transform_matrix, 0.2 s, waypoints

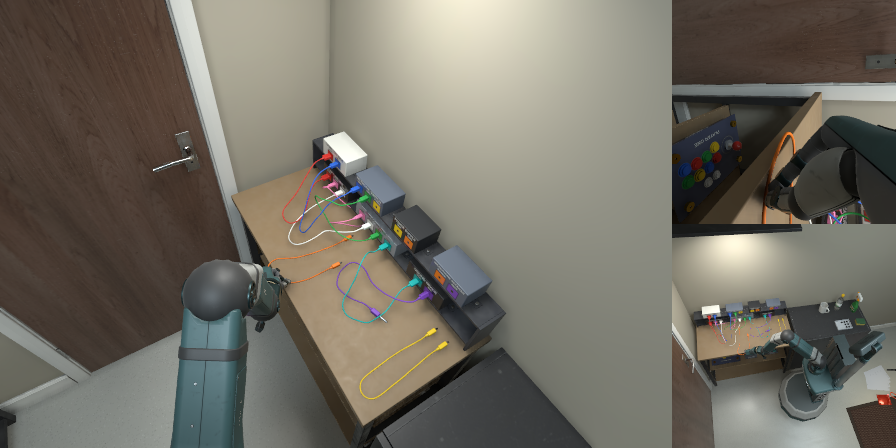R 555 -341 14, 11 -67 -74, 99 16 0, 0, tips 13 39 125, 17 49 125, 6 44 65. Base. Camera -18 -142 977, 54 -35 -76, -52 -86 3
matrix: -0.118 0.987 0.107 0.555 0.729 0.159 -0.665 -0.341 -0.674 0.000 -0.739 0.014; gripper: 0.000; thumb: 0.013 0.039 0.125; index: 0.017 0.049 0.125; middle: 0.006 0.044 0.065
base: 0.000 0.000 0.000

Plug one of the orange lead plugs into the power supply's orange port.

matrix: -0.118 0.988 0.104 0.556 0.730 0.157 -0.665 -0.340 -0.673 -0.002 -0.739 0.014; thumb: 0.015 0.048 0.122; index: 0.018 0.043 0.123; middle: 0.006 0.045 0.066
